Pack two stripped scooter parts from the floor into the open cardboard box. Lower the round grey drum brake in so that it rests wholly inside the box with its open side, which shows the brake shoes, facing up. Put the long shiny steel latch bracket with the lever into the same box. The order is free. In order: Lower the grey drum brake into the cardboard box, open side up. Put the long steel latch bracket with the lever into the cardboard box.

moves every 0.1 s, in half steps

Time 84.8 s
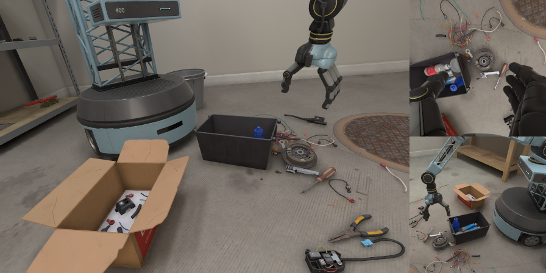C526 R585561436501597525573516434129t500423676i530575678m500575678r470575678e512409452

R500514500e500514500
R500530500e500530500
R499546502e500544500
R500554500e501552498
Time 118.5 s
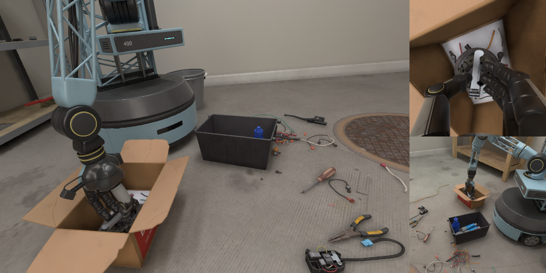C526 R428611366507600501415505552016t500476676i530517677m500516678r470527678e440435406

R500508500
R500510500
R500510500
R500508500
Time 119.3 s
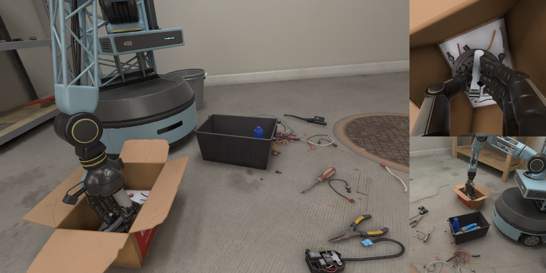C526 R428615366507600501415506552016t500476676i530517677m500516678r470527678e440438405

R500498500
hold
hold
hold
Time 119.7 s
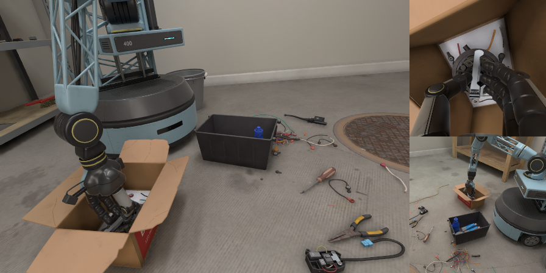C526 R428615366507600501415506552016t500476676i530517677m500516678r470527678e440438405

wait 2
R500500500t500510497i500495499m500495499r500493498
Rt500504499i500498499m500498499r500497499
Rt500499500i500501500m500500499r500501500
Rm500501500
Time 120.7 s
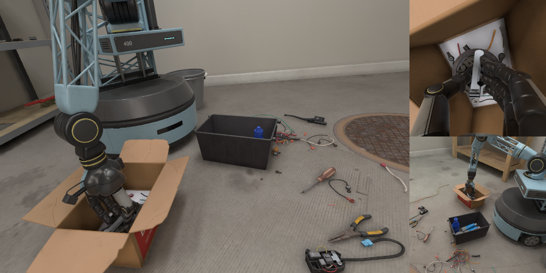C526 R428615366507600501415506552021t500474676i530519678m500518678r470530679e440438405

Ri500510500m500511500
Rr500502500
Rr500499499
Rt500498500r500497499
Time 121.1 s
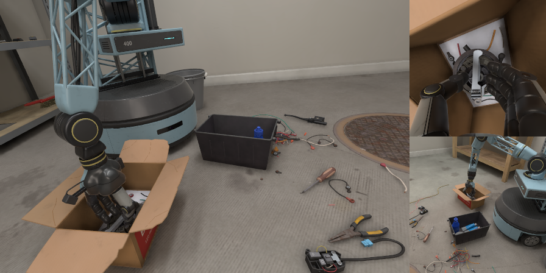C526 R428615366507600501415506552037t500468676i530529678m500528678r470534678e440438405

R500500500t500498500
R500488500r500497500
R501474498t500496500i500502500m500503500r500499500
R500454497t500494500i500506500m500506500r500503500
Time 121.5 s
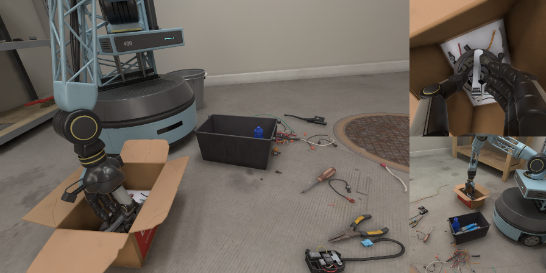C526 R428612366507600501415506552039t500467676i530529678m500530678r470531678e441436406

R500442497t500492500i500509500m500509500r500508500
R500424497t500490500i500511500m500511500r500511500
R500414500t500489500i500512500m500511500r500512500
R500404500t500492500i500508500m500508500r500508500
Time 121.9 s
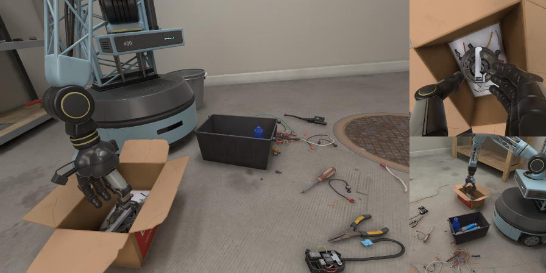C526 R428598365507600501415506552060t500457676i530541678m500541678r470541678e443424411

R500404500r500504500
R500410500
R500422500
R500436500
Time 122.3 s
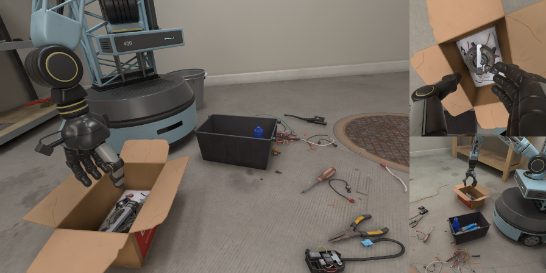C526 R428580365507600501415506552069t500453676i530545678m500545678r470545678e446410418

R500452500
R498472499
R500490500
hold
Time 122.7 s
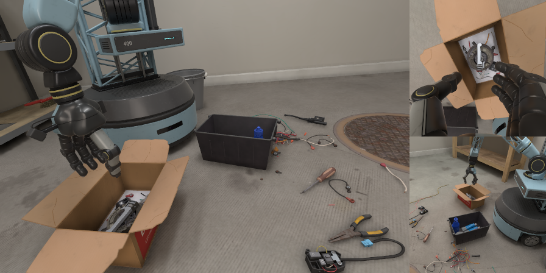C526 R428573365507600501415506552069t500453676i530545678m500545678r470545678e447406422

hold
hold
hold
hold
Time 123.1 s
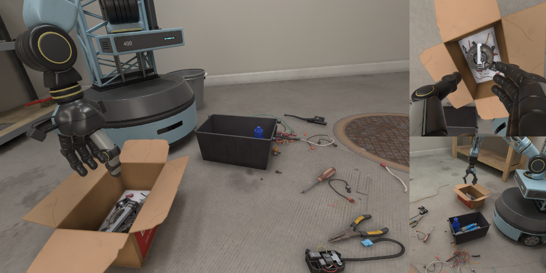C526 R428573365507600501415506552069t500453676i530545678m500545678r470545678e447406422

hold
hold
hold
hold
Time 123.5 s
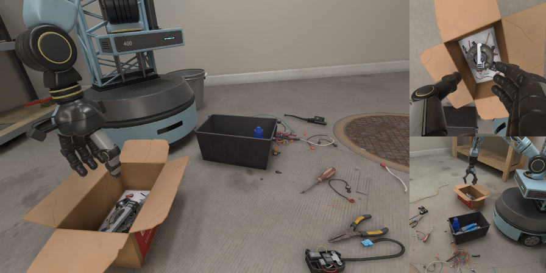C526 R428573365507600501415506552069t500453676i530545678m500545678r470545678e447406422

done
